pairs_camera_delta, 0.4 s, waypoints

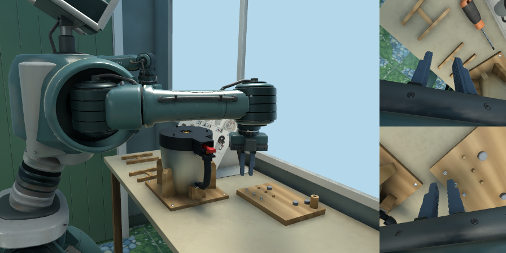R 177 140 984, -1 98 21, 100 1 0, 15. L -167 -46 1241, -2 98 22, 89 11 -44, 34. Base. Camera 1207, 1 -98 -21

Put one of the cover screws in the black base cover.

R: position x=+4 y=+50 z=+14 rotation rx=+0.4 ry=+2.8 rz=+0.0 | L: position x=+0 y=+0 z=+0 | base forward=+0 left=+0 turn_left=+0.0
